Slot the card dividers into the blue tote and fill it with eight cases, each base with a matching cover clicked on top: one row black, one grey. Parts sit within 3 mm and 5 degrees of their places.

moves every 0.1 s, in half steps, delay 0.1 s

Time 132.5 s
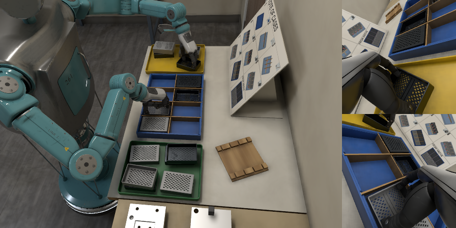C549 R469699427498600501593501536043t516504624i520588627m505535575e422670351 L503699494500600500445500583043t515495624i518414626m505459574e433657555

Lt500505500i502500501m500503499
Lt500505499i502498500m500503499
Lt501505499i503495500m500502500
Lt501504499
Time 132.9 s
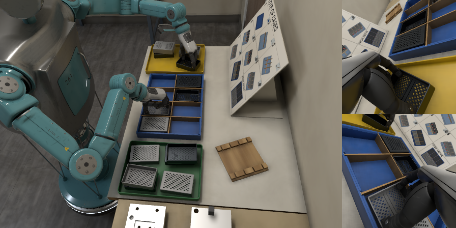C549 R469699427498600501593501536043t516504624i520588627m505535575e422670351 L503699494500600500445500583044t516498624i520414627m505463573e433657555

Li503494500m500501501
hold
hold
hold
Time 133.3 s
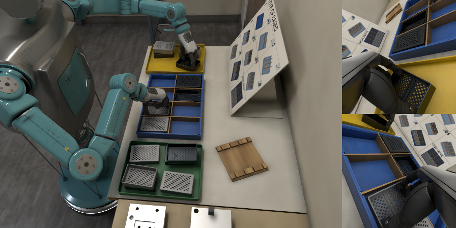C549 R469699427498600501593501536043t516504624i520588627m505535575e422670351 L503699494500600500444500583043t516497624i522413627m506464574e433657555

hold
Rt499504500i495500499m501509499 L500496500
Ri495494499 L500486500
L502462499
Rt500504500i499498499m500502500 L499442496
Rt500504500i500498500 L499430481500496500500
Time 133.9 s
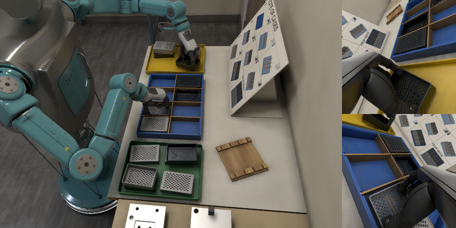C549 R469699427498600501593501536041t515508624i515583626m506544574e422670351 L503694494500600500445500583043t516497624i523413627m506464574e434654556

R500498500t500503500i500498500 L496430461500494500500
R500490500t501506500i501492500m500500498 L494446433500490500500
R500478500t501500500i500499500m499500500 L490468411500486500500
R501460494t500499500m500500501 L489486399500484500500
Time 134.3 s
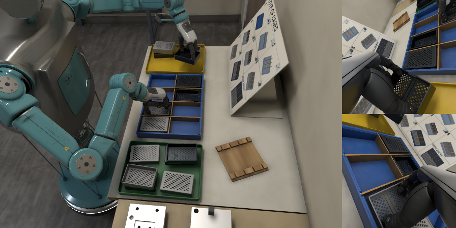C549 R469698427498600501593501536034t515513624i515579626m506544573e423669351 L502681483500600500440500580043t516497624i523413627m506464574e440652550

R507444485t500498500i500504500m500500501 L491494395500482500500
R516442461 L490500394500482500500
R526450437500498500500 L490500394500482500500e536502427
R534468417 L490500394500484500500
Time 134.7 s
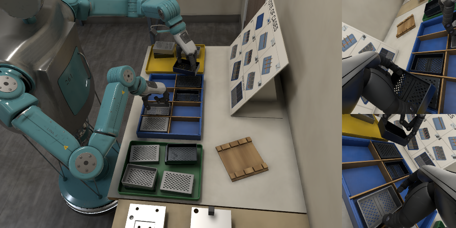C549 R471687421498600501593501536037t515511624i515582626m506544574e424663346 L500680461500600501430499571043t516497624i523413627m506464574e449654535

R538484406499498498500 L490500394499484498500
R541496399499498498500 L489504395499482498500
R541500399499496498500e460472445 L489510399499482498500
R541500399 L492526410500486500500
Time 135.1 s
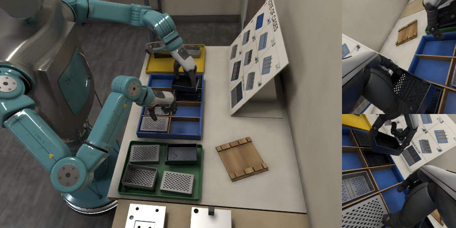C549 R480684401499600501592501538037t516511624i515582626m506544574e416658334 L498680438500600500421500561043t516497624i523413627m506464574e454654515

R541502399500498500500 L494538426500488500500
R540512405499498498500 L495540455
R535518416499498498500 L498534480499498498500
R526516440 L498520494
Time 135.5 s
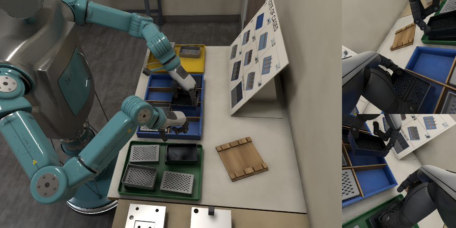C549 R489685380500600500592500540037t516511624i515582626m506544574e410654328 L497688425500600501417499555043t516497624i523413627m506464574e453658505

R515512462 L499506498
hold
R501502494
hold
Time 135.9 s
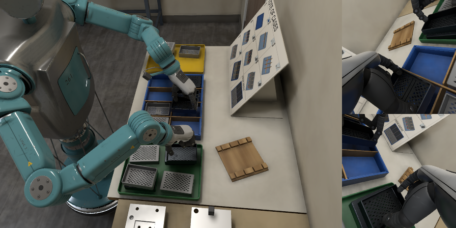C549 R491687373500600500592500540037t516511624i515582626m506544574e409654327 L497689424500600500417500556043t516497624i523413627m506464574e453658505

hold
R500502503t500497500i500503500 L502506499500498500500
R500504503 L503514500
R500512500500498500500 L502524499500498500500
R500520500 L501532502499498498500
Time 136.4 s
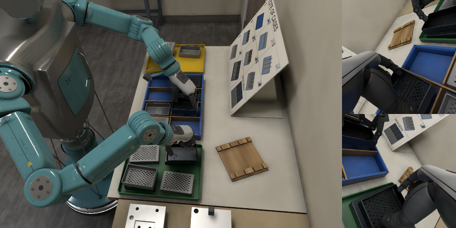C549 R492688373500600500591500540041t515509625i515585626m506544574e409655327 L497692424500600500416500555043t516497624i523413627m506464574e452659505

R500526500 L500534500
R500526500 L500530500
R499522498 L502520499
R499514498 L500510500
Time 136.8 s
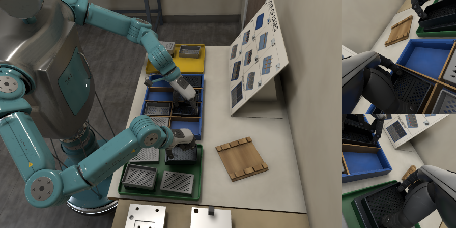C549 R491693373500600500591500541041t515508625i515585626m506544574e408657327 L497698424501600500416501554043t516497624i523413627m506464574e451662505

R500506500
L500502500
hold
hold
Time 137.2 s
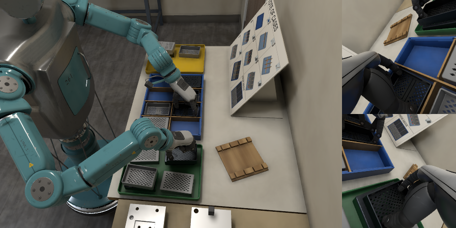C549 R491694373500600500591500541041t515508625i515585626m506544574e408657328 L497699424501600500416501554043t516497624i523413627m506464574e451663505

Rt500494500i502506500m499497499 L500500500
hold
Rt500494500i502505500
Rt500495500i503504500m500497499
Rt500495500
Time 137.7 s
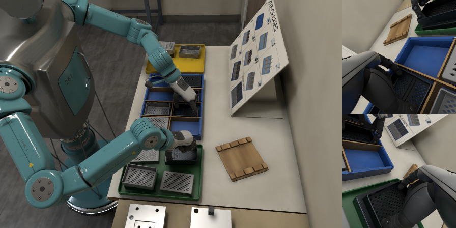C549 R491694373500600500591500541049t515502625i517591626m505541573e408657328 L497699424501600500416501554043t516497624i523413627m506464574e451663506

Ri503503500m500497499
Rt500495500i503503500m500498499
Rt499493499m500498500
Rt499491498i503505499
